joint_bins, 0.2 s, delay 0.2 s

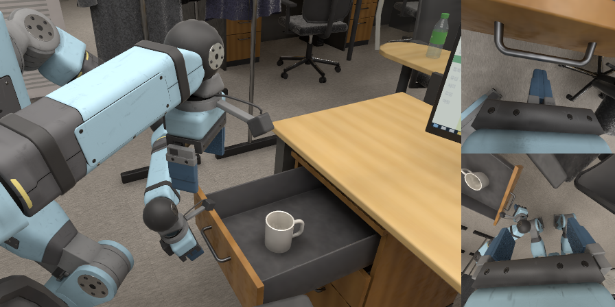R joints 95 9 -82 83 -86 99 -105, 588 48 977, 0 0 -100, 0 -100 0, 94. L joints 35 35 -71 108 21 -97 110, 487 206 577, 30 30 -91, 71 -71 0, 0. Torso joints 132. Camera 789 -377 1297, -28 79 -54, 94 34 0

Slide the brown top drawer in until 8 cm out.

128 128 128 128 128 128 128 255 128 128 128 128 128 128 128 0 128
